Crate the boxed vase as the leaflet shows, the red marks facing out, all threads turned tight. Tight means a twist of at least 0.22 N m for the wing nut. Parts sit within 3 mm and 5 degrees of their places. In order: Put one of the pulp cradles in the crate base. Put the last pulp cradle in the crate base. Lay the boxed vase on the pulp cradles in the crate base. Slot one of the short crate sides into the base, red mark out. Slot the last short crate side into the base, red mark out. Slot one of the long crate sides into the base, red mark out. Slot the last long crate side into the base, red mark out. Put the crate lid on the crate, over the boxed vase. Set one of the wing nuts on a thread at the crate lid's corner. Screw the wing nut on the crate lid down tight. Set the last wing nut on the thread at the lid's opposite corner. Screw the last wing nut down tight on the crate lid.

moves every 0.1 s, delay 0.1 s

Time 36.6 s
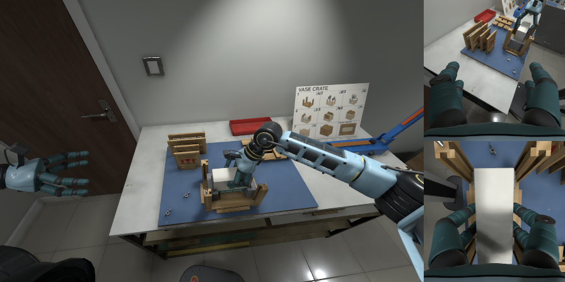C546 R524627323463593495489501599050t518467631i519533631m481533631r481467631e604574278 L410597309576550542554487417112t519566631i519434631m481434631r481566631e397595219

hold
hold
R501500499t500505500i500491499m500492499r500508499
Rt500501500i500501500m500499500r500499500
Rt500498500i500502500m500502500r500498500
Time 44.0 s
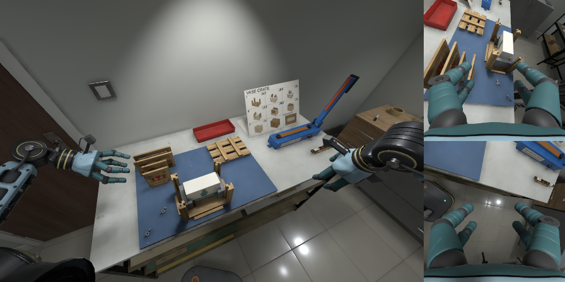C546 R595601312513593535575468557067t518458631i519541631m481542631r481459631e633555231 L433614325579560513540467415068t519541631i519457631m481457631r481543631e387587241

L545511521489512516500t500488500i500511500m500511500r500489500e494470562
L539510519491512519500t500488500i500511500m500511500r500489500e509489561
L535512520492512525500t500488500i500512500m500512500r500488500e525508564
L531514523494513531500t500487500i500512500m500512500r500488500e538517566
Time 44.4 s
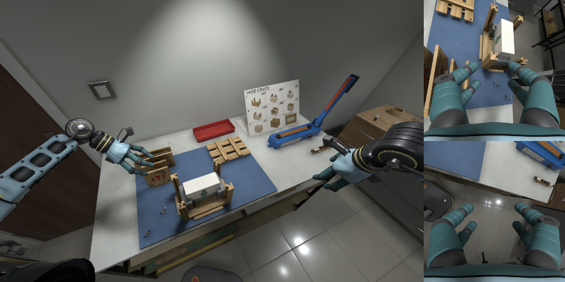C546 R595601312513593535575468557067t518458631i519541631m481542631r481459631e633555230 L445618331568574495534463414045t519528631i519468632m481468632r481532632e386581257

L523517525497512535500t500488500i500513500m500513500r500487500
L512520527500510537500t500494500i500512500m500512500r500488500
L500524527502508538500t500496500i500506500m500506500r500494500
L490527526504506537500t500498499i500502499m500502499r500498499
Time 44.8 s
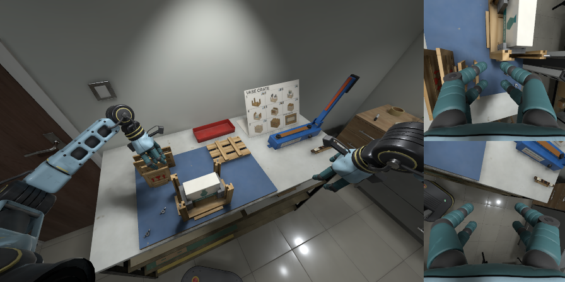C546 R595601312512593535575468557067t518458631i519541631m481542631r481459631e633555230 L451626339532593484535472411019t519516632i519482632m481482632r481518632e398586278

L483528525506504534500t500494498i500507497m500507497r500493497
L480527523507503530500t500499500i500503500m500503500r500497500
L481524519507502524500
L484519514506501518500
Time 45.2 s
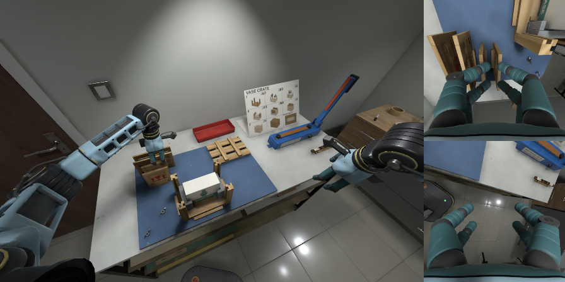C546 R595601312512593535576468557067t518458631i519541631m481542631r481459631e633555230 L445635348493599488538491408011t519513631i519486630m481486630r481514630e408585288

L490513508
L495507503502500505500
hold
hold
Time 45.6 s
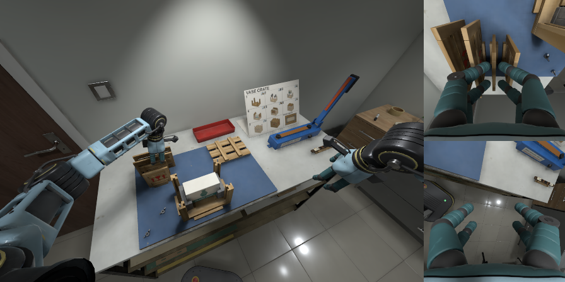C546 R595601312512593535576468557067t518458631i519541631m481542631r481459631e633555230 L441639351481598492538500407013t519514631i519486631m481486631r481514631e412585290

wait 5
L499499498
L499499497
hold
hold
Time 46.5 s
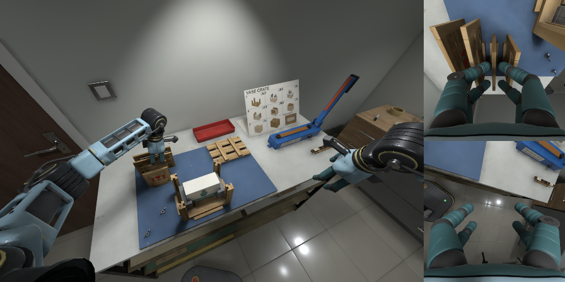C546 R595601312512593535576468557067t518458631i519541631m481542631r481459631e633555230 L441640351480598492538500407013t519514631i519486631m481486631r481514631e411585290

hold
L499507500
L499513500
L499517500
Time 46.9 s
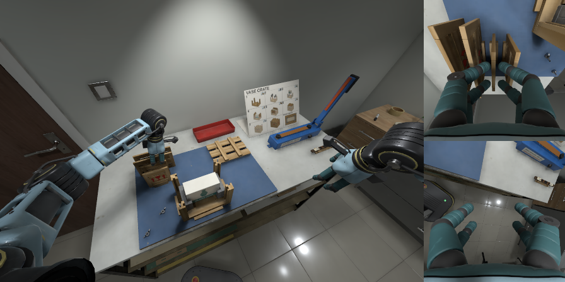C546 R595601312512593535576468557067t518458631i519541631m481542631r481459631e633555230 L441641351480598492538500408013t519514631i519486631m481486631r481514631e411586290

L499516499
L499511498
hold
L500501499
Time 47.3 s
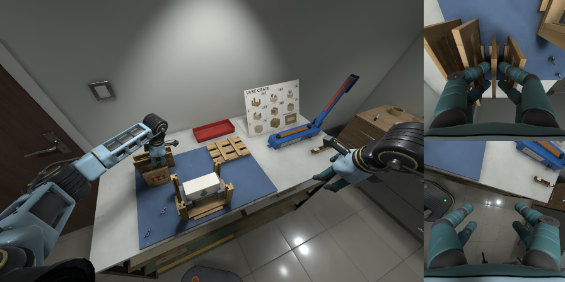C546 R595601312512593535576468557067t518458631i519541631m481542631r481459631e633555230 L441646351480598492538500407013t519514631i519486631m481486631r481514631e412587290

L500500499
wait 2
Lt500494500i500506500m500506500r500494500
hold
Lt500494500i500506500m500506500r500494500
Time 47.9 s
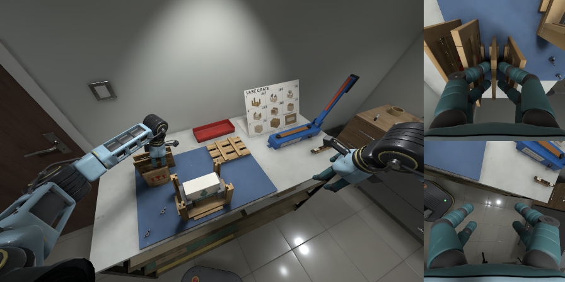C546 R595601312512593535576468557067t518458631i519541631m481542631r481459631e633555230 L441646351480598492538500407008t519512631i519488632m481488632r481512632e412587290

Lt500499499i500502499m500502499r500498499
Lt500490495i500516492m500516492r500484492
Lt500481489i500529482m500529482r500471482
Lt500475484i500537473m500537473r500463473
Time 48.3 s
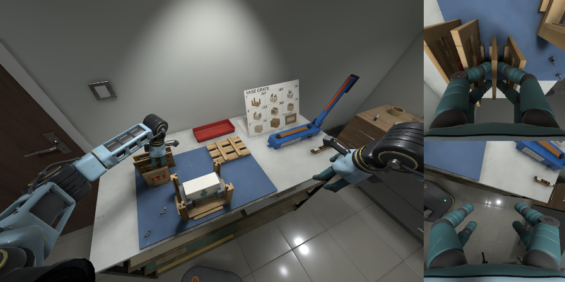C546 R595601312512593535576468557067t518458631i519541631m481542631r481459631e633555230 L441646351480598492538500407003t519509631i519490631m481491631r481509631e412587290

Lt500476485i500536474m500536474r500465474
L500493499r500465475
L500481499t500477486
L501465499
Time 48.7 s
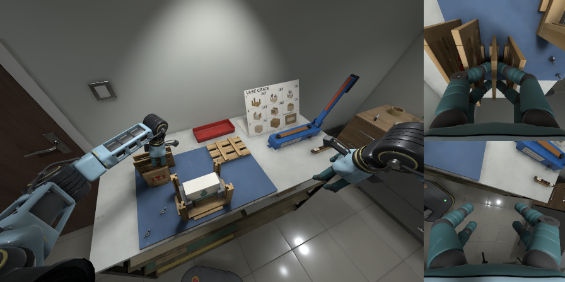C546 R595601312512593535576468557067t518458631i519541631m481542631r481459631e633555230 L441644351480598492538500407001t519508630i519491631m481491631r481508631e412587290

L502451498500498500500
L506441498500496500500e497479510
L512437497500492500500e499471514
L520437495500487500500e503465518
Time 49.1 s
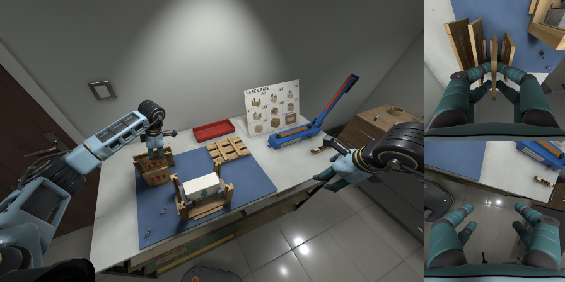C546 R595601312512593535576468557067t518458631i519541631m481542631r481459631e633555230 L443629351481598492540500408001t519508630i519491631m481491631r481508631e410582291

L529441493499481500500e509462520
L539447491499475500500e516464521
L547455490499470500500e522466521
L554464489499466500500e527466521
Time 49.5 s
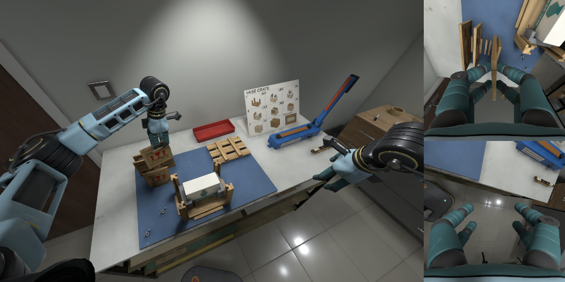C546 R595601312512593535575468557067t518458631i519541631m481542631r481459631e633555230 L455607349483598487563501423001t519508630i519491631m481491631r481508631e414568299

L559473488500463499500e528469518
L562482487500461499500e530470516
L563488486500459499500e533473515
L563493486499459499500e532476512
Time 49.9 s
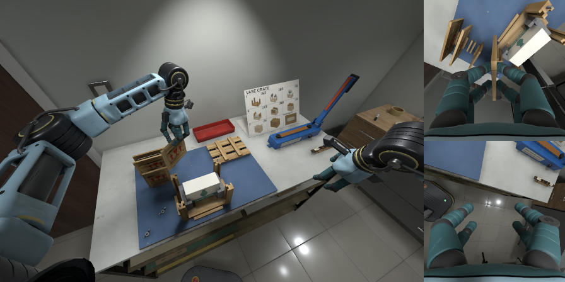C546 R595601312512593535576468557067t518458631i519541631m481542631r481459631e633555230 L473600345490598482588501452001t519508630i519491631m481491631r481508631e421560304

Re500500501 L563496486500459499500e534483510
L562500487500459499500
L562503487500459499500
L559507487500462499500
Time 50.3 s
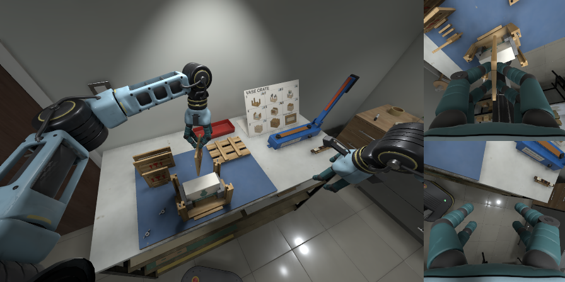C546 R595601312512593535576468557067t518458631i519541631m481542631r481459631e632555230 L495600342499598479600501498001t519508630i519491631m481491631r481508631e432553308

L553512488500466499500
L541517490500474499500
L526520493500483499500
L512519496500491499500t500478487
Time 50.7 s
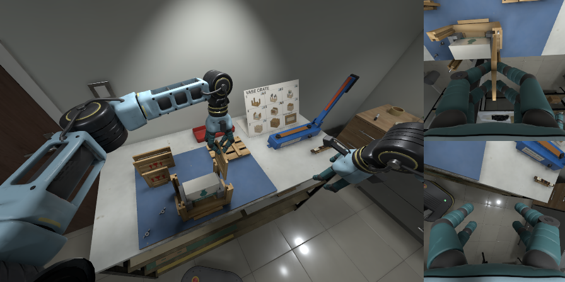C546 R595601312512593535576468557067t518458631i519541631m481542631r481459631e632555230 L512604338506598480594501534001t519508630i519491631m481491631r481508631e442555309

L503512498
hold
L499502499
hold
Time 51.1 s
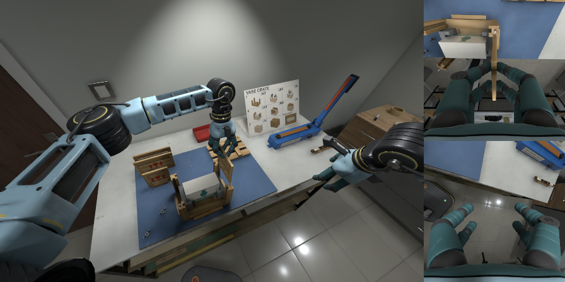C546 R595601312512593535576468557067t518458631i519541631m481542631r481459631e632555230 L514608338508598480592500539001t519508630i519491631m481491631r481508631e444558309

hold
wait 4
L498499498
hold
L498499499
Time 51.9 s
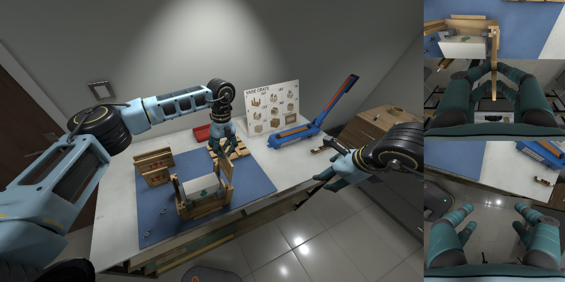C546 R595601312512593535576468557067t518458631i519541631m481542631r481459631e632555230 L514608338508598481592500539001t519508630i519491631m481491631r481508631e444558309

L498499499
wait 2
L498501499
L498503498500501501500
L498505498500502502500
L498506498
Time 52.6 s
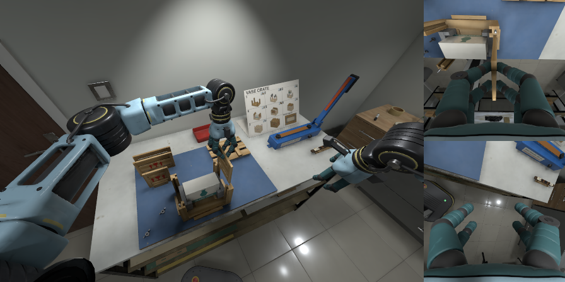C546 R595601312512593535576468557067t518458631i519541631m481542631r481459631e632555230 L514609338507598480592501539001t519508630i519491631m481491631r481508631e444558309

L499506499
L499506499
L498506499
L498504499
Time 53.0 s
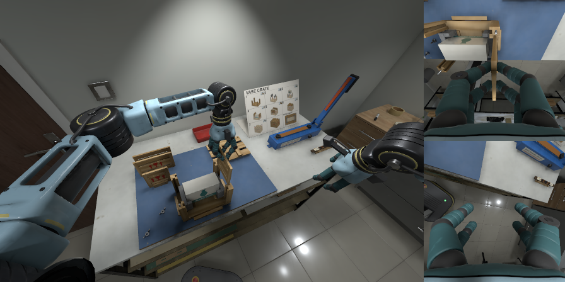C546 R595601312512593535576468557067t518458631i519541631m481542631r481459631e632555230 L514612338506598480593502538001t519508630i519491631m481491631r481508631e444559309

hold
hold
hold
L499510499
L498521499
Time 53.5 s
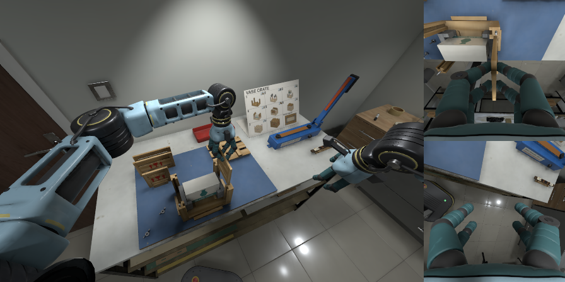C546 R595601312512593535576468557067t518458631i519541631m481542631r481459631e632555230 L514613338506598480593502538001t519508630i519491631m481491631r481508631e444559309

L498532499
L498537499
L499540499
L499540499t500478488i500536473m500536473
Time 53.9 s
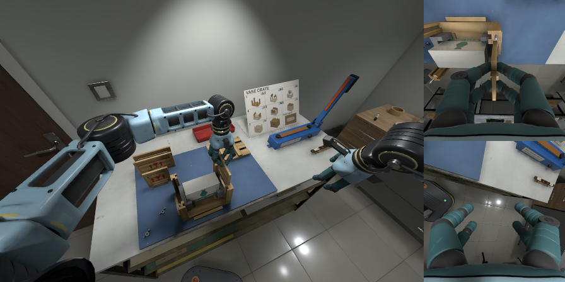C546 R595601312512593535576468557067t518458631i519541631m481542631r481459631e632555230 L514625338506598480593502538001t519508630i519491631m481491631r481508631e445565309

L498538498
L498535498
L498528499
L498521499
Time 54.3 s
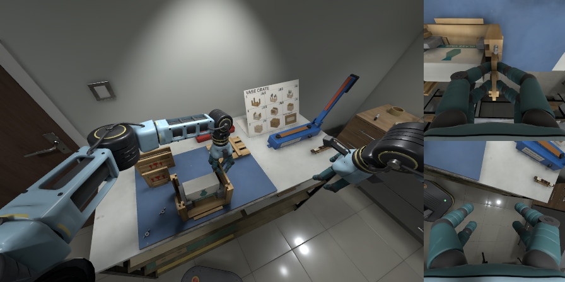C546 R595601312512593535576468557067t518458631i519541631m481542631r481459631e632555230 L514638338506598480593502538001t519508630i519491631m481491631r481508631e447570307

L498512499
hold
hold
hold
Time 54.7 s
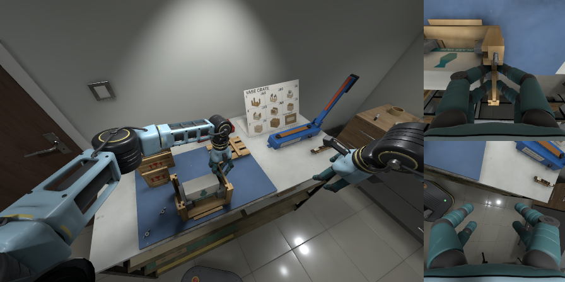C546 R595601312512593535576468557067t518458631i519541631m481542631r481459631e632555230 L514641338506598480593502538002t519509630i519491631m481491631r481509631e447572307

Lt500483492i500529482m500529482r500472483
L498498499t500494497i500511495m500511495r500490495
Lt500501500i500499500m500499500r500501500
L499497499t500503500i500497500m500497500r500503500
L499497499t500503500i500497500m500497500r500503500
L499496499
L499488498
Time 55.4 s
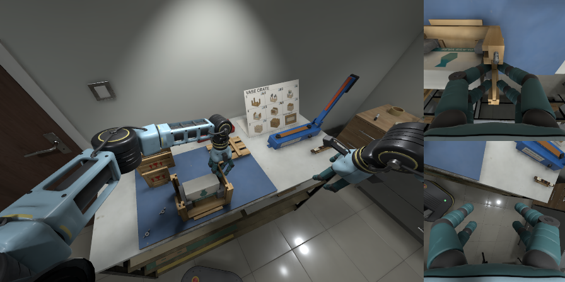C546 R595601312512593535576468557067t518458631i519541631m481542631r481459631e632555230 L514640338506598480593502538008t519512631i519488631m481488631r481512631e447571307

L497479499500499500500i500498500m500498500r500501500
L487471499500493500500t500501500r500501500
L473468500500485500500r500501500
L455476500500475499500t500501500r500501500
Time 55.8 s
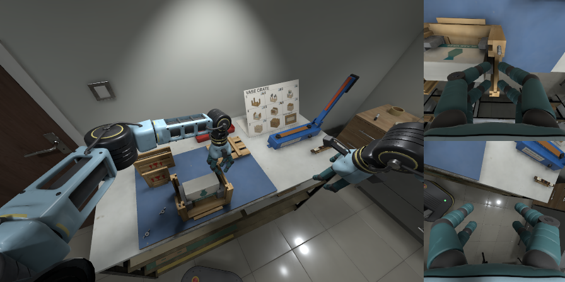C546 R595602312512593535576468557067t518458631i519541631m481542631r481459631e632555230 L510632338507598481590502544011t519513631i519486631m481486631r481513631e441568308

L440487500500467499500r500501500
L431497500499462499500
L428502499499460500500
L429505499499460500500
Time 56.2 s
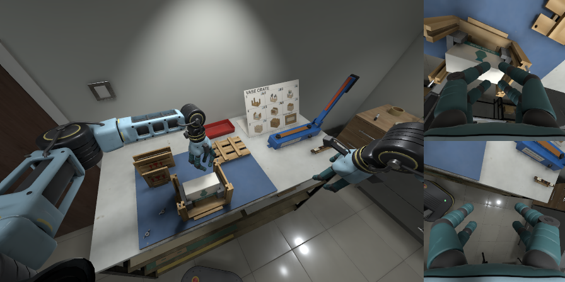C546 R595601312512593535576468557067t518458631i519541631m481542631r481459631e633555230 L493629338514598486569500573012t519514631i519486631m481486631r481514631e425566304

L429506499499460500500
L430507500500460500500
L430507500500460500500
L430508500500460500500
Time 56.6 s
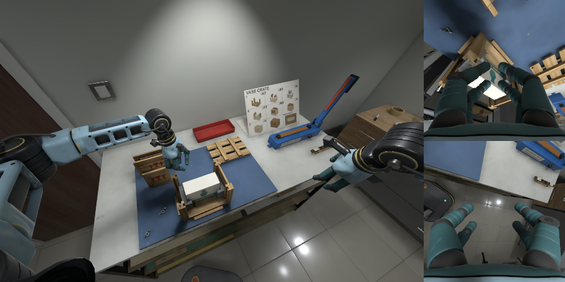C546 R595601312512593535576468557067t518458631i519541631m481542631r481459631e633555230 L469631339520598494528500596012t519514631i519486631m481486631r481514631e404566293

L431509500500460500500
L436511499500463500500
L443512499500467500500
L457514499500475501500
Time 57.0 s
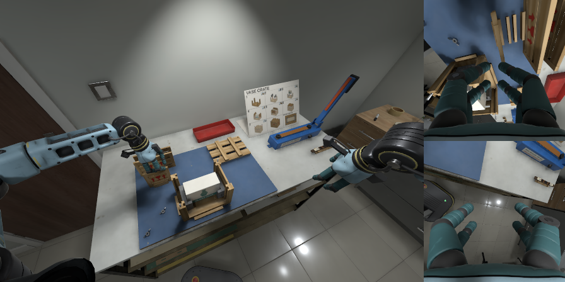C546 R595601312512593535575468557067t518458631i519541631m481542631r481459631e633555230 L447634339521598504482500598012t519514631i519486631m481486631r481514631e391564279

L470515500500483501500
L484511500500491501500
L493507499
hold
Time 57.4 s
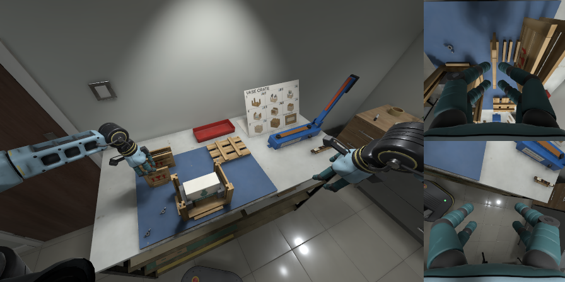C546 R595601312512593535575468557067t518458631i519541631m481542631r481459631e633555230 L436639339519598508463500593012t519514631i519486631m481486631r481514631e387563273

hold
hold
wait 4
L502500500
hold
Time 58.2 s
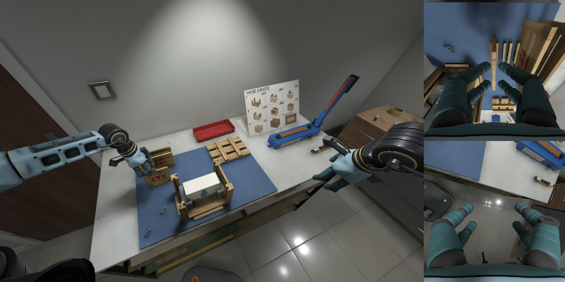C546 R595601312512593535576468557067t518458631i519541631m481542631r481459631e633555230 L436639339519598508462500593012t519514631i519486631m481486631r481514631e387563272

hold
hold
hold
L501506498
L502513498e503502505
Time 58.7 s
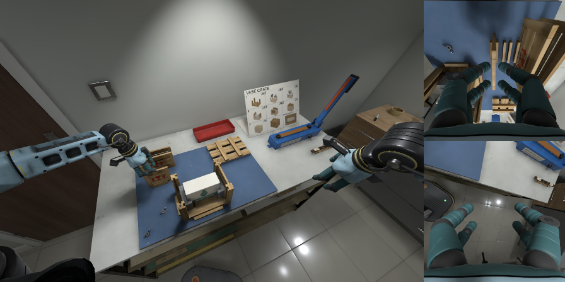C546 R595601312512593535575468557067t518458631i519541631m481542631r481459631e633555230 L437639339519598508462500593012t519514631i519486631m481486631r481514631e387563273

L501518498e503502505
L501517499
L500512499
hold
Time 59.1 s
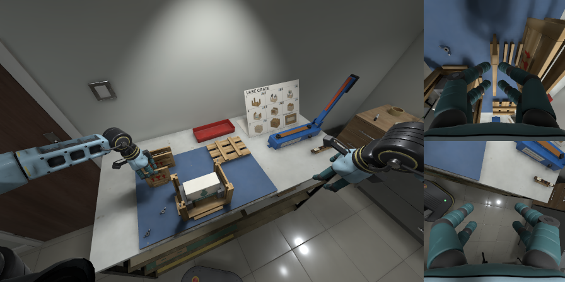C546 R595601312512593535576468557067t518458631i519541631m481542631r481459631e633555230 L437644339519598508462500593012t519514631i519486631m481486631r481514631e388564274

hold
hold
hold
Lt500496500i500505500m500505500r500495500
hold
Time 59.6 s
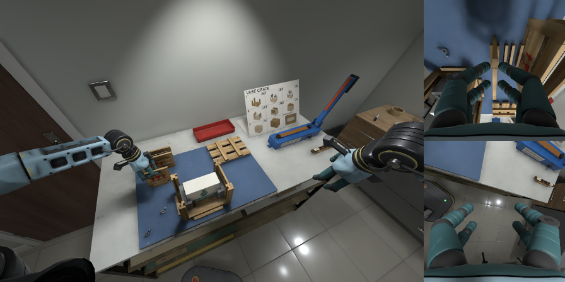C546 R595601312512593535576468557067t518458631i519541631m481542631r481459631e633555230 L437646339519598508462500593012t519514631i519486631m481486631r481514631e388564274

Lr500495500
Lt500496500i500505500m500505500r500495500
Lt500492497i500513494m500513494r500486494
Lt500483491i500527484m500527484r500473484
Lt500477485i500536473m500536473r500464473
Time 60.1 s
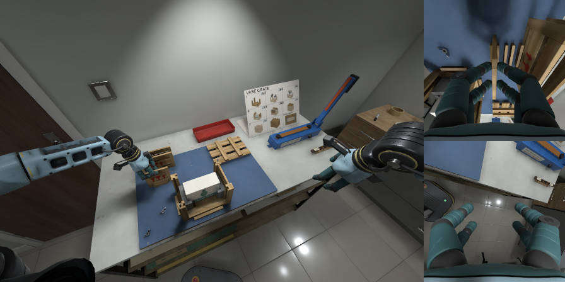C546 R595601312512593535576468557067t518458631i519541631m481542631r481459631e633555230 L437646339519598508462500593004t519510631i519490632m481490632r481510632e388564274

Li500534475m500535475r500465475
L500492499t500478487m500534475r500466475
L500480499
L500464499500501500500
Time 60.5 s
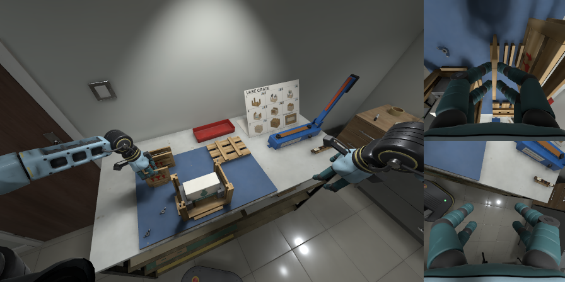C546 R595601312512593535575468557067t518458631i519541631m481542631r481459631e633555230 L437645339519598508462500593001t519509630i519491630m481491631r481509631e388564274

L501448498500502500500
L504438497500505500500
L507432495500510500500
L513433492500517500500
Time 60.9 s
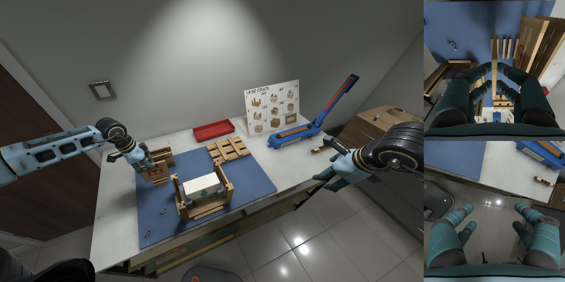C546 R595601312512593535575468557067t518458631i519541631m481542631r481459631e633555230 L437631339519598507464500593001t519509630i519491630m481491631r481509631e386560272

L519437488500526500500
L524447485499533500500
L528460482499539500500
L529474481499541499500
